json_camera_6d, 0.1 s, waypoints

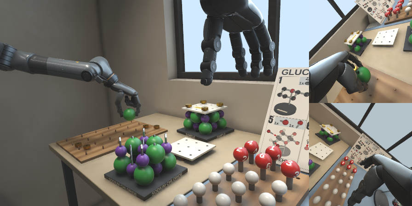R 129 -51 377, 7 98 20, 80 -18 57, 96, tips 17 -13 122, 29 106 123, 6 107 125, -18 107 121. L -102 40 904, 7 98 20, -98 10 -14, 28, tips 15 -16 124, 26 -75 125, 6 -45 64, -14 -42 56. Base. Camera 329, -8 -98 -20
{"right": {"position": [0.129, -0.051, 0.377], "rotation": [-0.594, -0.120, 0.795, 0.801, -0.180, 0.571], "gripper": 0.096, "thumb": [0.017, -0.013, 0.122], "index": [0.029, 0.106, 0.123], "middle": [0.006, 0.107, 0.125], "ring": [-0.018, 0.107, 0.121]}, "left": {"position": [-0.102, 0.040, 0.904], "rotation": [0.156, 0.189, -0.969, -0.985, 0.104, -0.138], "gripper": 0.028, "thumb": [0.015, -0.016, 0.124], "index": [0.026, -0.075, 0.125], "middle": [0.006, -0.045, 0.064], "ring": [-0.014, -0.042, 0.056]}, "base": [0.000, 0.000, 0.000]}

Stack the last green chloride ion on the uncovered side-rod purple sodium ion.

{"right": {"position": [0.129, -0.051, 0.377], "rotation": [-0.594, -0.120, 0.795, 0.801, -0.181, 0.571], "gripper": 0.096, "thumb": [0.017, -0.013, 0.122], "index": [0.029, 0.106, 0.124], "middle": [0.006, 0.107, 0.125], "ring": [-0.018, 0.107, 0.121]}, "left": {"position": [-0.096, 0.042, 0.849], "rotation": [0.179, 0.183, -0.967, -0.981, 0.107, -0.161], "gripper": 0.012, "thumb": [0.018, -0.033, 0.121], "index": [0.025, -0.059, 0.121], "middle": [0.006, -0.045, 0.064], "ring": [-0.013, -0.042, 0.056]}, "base": [0.000, 0.000, 0.000]}
